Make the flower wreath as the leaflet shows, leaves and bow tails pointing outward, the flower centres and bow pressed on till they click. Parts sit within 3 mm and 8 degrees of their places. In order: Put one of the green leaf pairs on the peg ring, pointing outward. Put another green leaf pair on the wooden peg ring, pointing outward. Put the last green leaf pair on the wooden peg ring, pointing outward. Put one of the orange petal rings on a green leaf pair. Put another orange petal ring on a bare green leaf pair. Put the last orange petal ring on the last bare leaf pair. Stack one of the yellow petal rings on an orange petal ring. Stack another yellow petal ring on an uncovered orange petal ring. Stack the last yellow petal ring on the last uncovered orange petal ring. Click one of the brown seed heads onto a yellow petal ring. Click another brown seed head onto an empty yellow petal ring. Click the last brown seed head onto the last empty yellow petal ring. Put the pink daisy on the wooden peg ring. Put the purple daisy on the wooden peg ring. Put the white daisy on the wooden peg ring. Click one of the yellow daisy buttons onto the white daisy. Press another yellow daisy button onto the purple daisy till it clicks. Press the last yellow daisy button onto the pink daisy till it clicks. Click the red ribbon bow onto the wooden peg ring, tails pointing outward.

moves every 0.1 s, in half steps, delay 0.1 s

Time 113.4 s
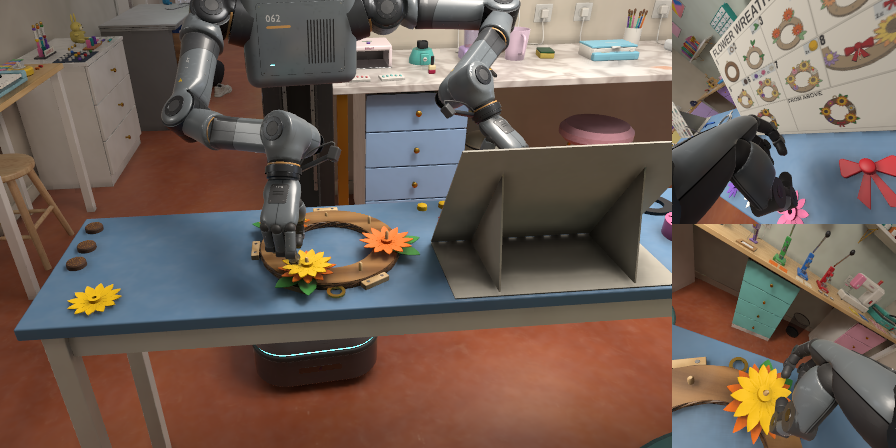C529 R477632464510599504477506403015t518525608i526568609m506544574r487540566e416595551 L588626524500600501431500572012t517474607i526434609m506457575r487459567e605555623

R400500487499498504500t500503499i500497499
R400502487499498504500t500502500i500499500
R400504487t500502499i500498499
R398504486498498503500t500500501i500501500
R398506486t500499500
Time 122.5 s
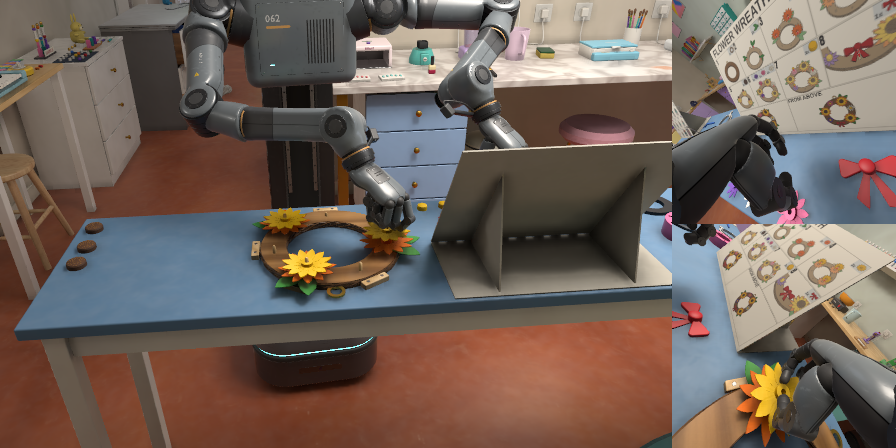C529 R524633486500600500572500430006t517529608i525559609m506545563r486543556e428591548 L588626524500600501431500572012t517474607i526434609m506457575r487459567e605555623

R498512499
R501508498
R500508500
R498508499
R498508499
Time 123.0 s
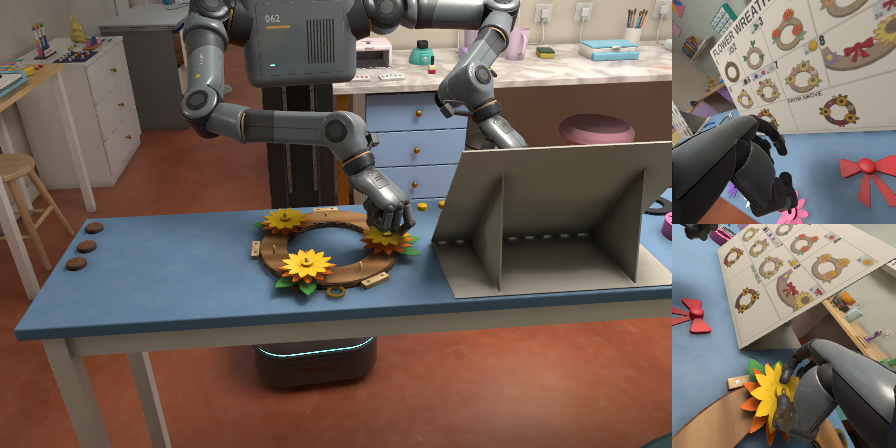C529 R524636486500600500572500430006t517529608i525559609m506545563r486543556e429592549 L588626524500600501431500572012t517474607i526434609m506457575r487459567e605555623

R500508500
R500506500t502507497i499493496
Rt501502499i500498499
Rt500499500i500501500
Rt500498500
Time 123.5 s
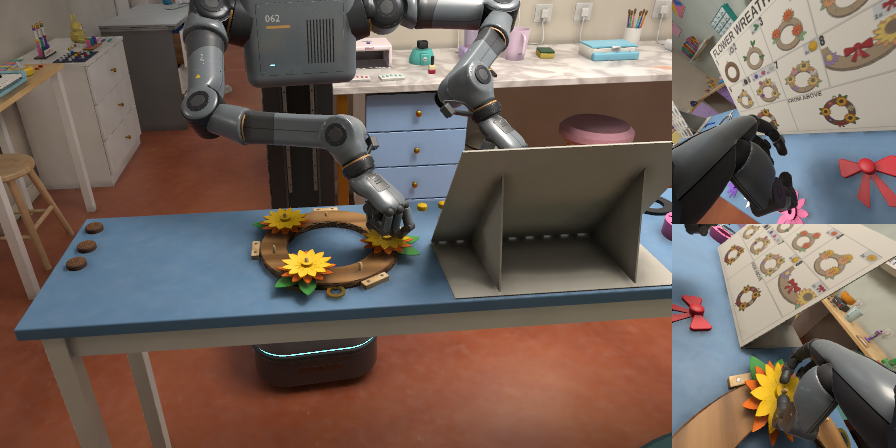C529 R524637486500600500572500430007t517529608i525559609m506545563r486543556e429592549 L588626524500600501431500572012t517474607i526434609m506457575r487459567e605555623

R500502500t500497500i500502500
Rt500497500i500503500
Rt500495500i501508500m500499503r500499503
Rt501497500m500500506r500498506
Rt501500500m500500506r500497507
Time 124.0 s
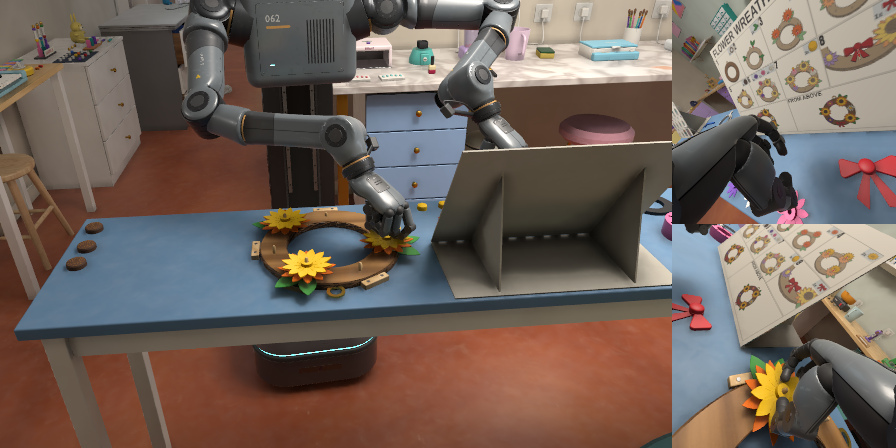C529 R524638486500600500572500430013t517524608i525563609m506544564r486543557e429592549 L588626524500600501431500572012t517474607i526434609m506457575r487459567e605555623

Rm500500506r500499506
Rm500500505r500500504
R500496500m500500504r500500503
R500492500m500500503
hold
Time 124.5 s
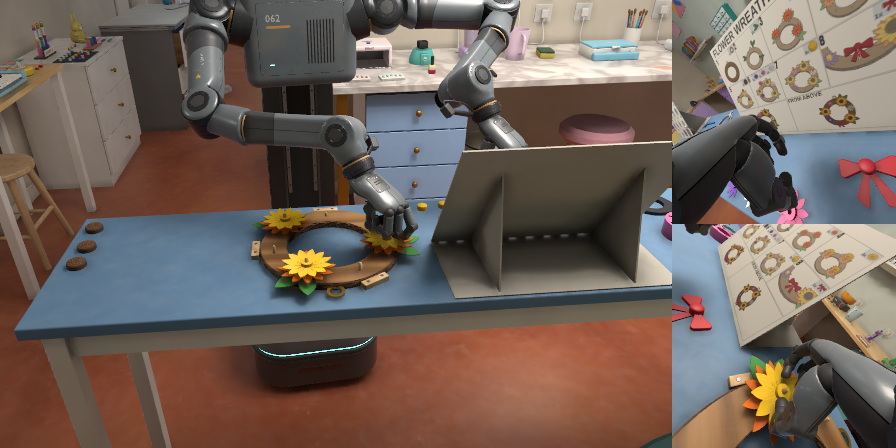C529 R524637486500600500572500430015t518524608i526568609m506544574r487540566e429592549 L588626524500600501431500572012t517474607i526434609m506457575r487459567e605555623

hold
hold
R497488500
R493478500
R469476502
